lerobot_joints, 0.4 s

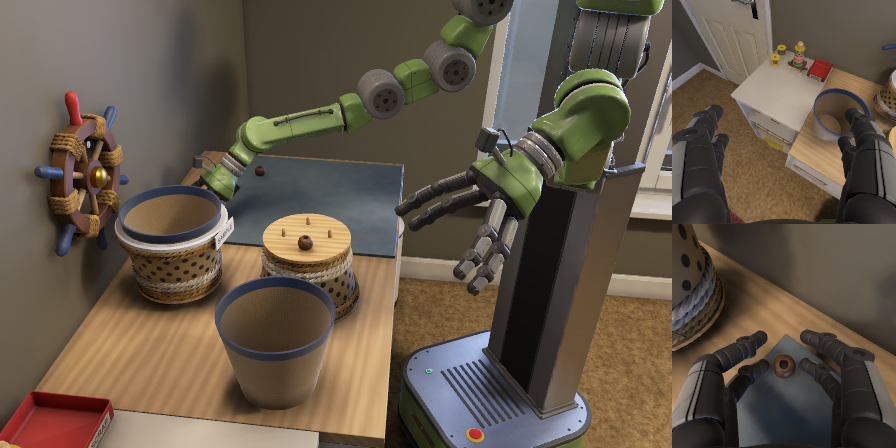R joints 10 21 36 23 37 -44 66, 773 -255 843, 72 14 -68, 19 -98 0, 35, tips 19 -25 146, 18 26 146, -18 26 147, -18 -26 147. L joints 44 -10 87 56 69 -111 96, 560 471 1176, 79 0 -62, 0 -100 0, 126, tips 18 74 147, 18 -74 147, -18 -74 147, -18 74 147. Torso joints 729. Base. Camera 933 1034 1613, -32 -79 -53, -93 37 2
{"right_j1.pos": 10.3, "right_j2.pos": 21.3, "right_j3.pos": 36.3, "right_j4.pos": 23.1, "right_j5.pos": 37.3, "right_j6.pos": -44.1, "right_j7.pos": 65.7, "right_grip.pos": 28, "right_thumb_x.pos": 18.5, "right_thumb_y.pos": -25.1, "right_thumb_z.pos": 146.4, "right_index_x.pos": 18.4, "right_index_y.pos": 25.6, "right_index_z.pos": 146.3, "right_middle_x.pos": -18.4, "right_middle_y.pos": 25.7, "right_middle_z.pos": 146.8, "right_ring_x.pos": -18.4, "right_ring_y.pos": -25.7, "right_ring_z.pos": 146.5, "left_j1.pos": 44.3, "left_j2.pos": -9.6, "left_j3.pos": 86.9, "left_j4.pos": 56.3, "left_j5.pos": 69.3, "left_j6.pos": -110.7, "left_j7.pos": 95.7, "left_grip.pos": 100, "left_thumb_x.pos": 18.4, "left_thumb_y.pos": 74.0, "left_thumb_z.pos": 146.6, "left_index_x.pos": 18.4, "left_index_y.pos": -74.1, "left_index_z.pos": 146.5, "left_middle_x.pos": -18.4, "left_middle_y.pos": -74.1, "left_middle_z.pos": 146.5, "left_ring_x.pos": -18.4, "left_ring_y.pos": 74.1, "left_ring_z.pos": 146.5, "t1.pos": 729.3, "forward.pos": 0.0, "left.pos": 0.0, "turn_left.pos": 0.0}

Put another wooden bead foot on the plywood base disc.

{"right_j1.pos": 10.3, "right_j2.pos": 21.9, "right_j3.pos": 35.5, "right_j4.pos": 22.8, "right_j5.pos": 37.4, "right_j6.pos": -43.7, "right_j7.pos": 65.3, "right_grip.pos": 16, "right_thumb_x.pos": 18.5, "right_thumb_y.pos": -16.7, "right_thumb_z.pos": 146.5, "right_index_x.pos": 18.4, "right_index_y.pos": 18.4, "right_index_z.pos": 146.3, "right_middle_x.pos": -18.4, "right_middle_y.pos": 16.9, "right_middle_z.pos": 146.9, "right_ring_x.pos": -18.4, "right_ring_y.pos": -17.7, "right_ring_z.pos": 146.6, "left_j1.pos": 44.3, "left_j2.pos": -9.5, "left_j3.pos": 86.9, "left_j4.pos": 56.3, "left_j5.pos": 69.3, "left_j6.pos": -110.7, "left_j7.pos": 95.7, "left_grip.pos": 100, "left_thumb_x.pos": 18.4, "left_thumb_y.pos": 74.0, "left_thumb_z.pos": 146.6, "left_index_x.pos": 18.4, "left_index_y.pos": -74.1, "left_index_z.pos": 146.5, "left_middle_x.pos": -18.4, "left_middle_y.pos": -74.1, "left_middle_z.pos": 146.5, "left_ring_x.pos": -18.4, "left_ring_y.pos": 74.1, "left_ring_z.pos": 146.5, "t1.pos": 729.3, "forward.pos": 0.0, "left.pos": 0.0, "turn_left.pos": 0.0}
